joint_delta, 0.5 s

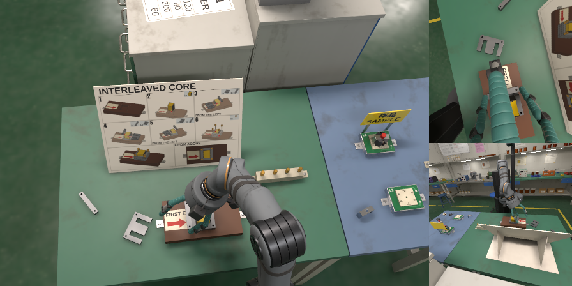R joints 58 -28 8 123 18 55 -142, 466 -185 875, 29 29 -91, 93 -30 20, 98. Torso joints 614. Base. Camera 211 92 2088, 23 -38 -89, -79 -61 5

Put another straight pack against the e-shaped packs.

R502501505505504492495488
